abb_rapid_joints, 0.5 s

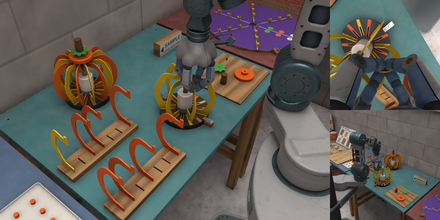R joints 66 -61 -8 131 0 57 -81, 384 -173 169, 0 0 -100, 24 97 0, 5, tips 0 -11 156, 11 0 157, 0 12 157, -12 0 156. Torso joints 579. Base. Camera 249 542 748, 22 -70 -69, -95 -30 1
MoveAbsJ [65.8,-61.4,-8.4,131.2,0.4,57.3,-81.0], vmax, fine, tool0;
g_MoveTo 4.8;
Set_thumb [0.0,-11.5,156.4];
Set_index [11.1,0.0,156.8];
Set_middle [0.0,12.3,156.6];
Set_ring [-12.2,0.0,156.3];
Set_torso [579.0];
Set_base [0.0,0.0,0.0];

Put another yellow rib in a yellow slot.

MoveAbsJ [65.6,-60.6,-6.3,131.1,-0.1,55.9,-81.2], vmax, fine, tool0;
g_MoveTo 13.0;
Set_thumb [0.0,-16.3,156.7];
Set_index [15.9,0.0,157.3];
Set_middle [0.0,17.3,156.9];
Set_ring [-17.1,0.0,156.6];
Set_base [0.1,0.0,0.0];
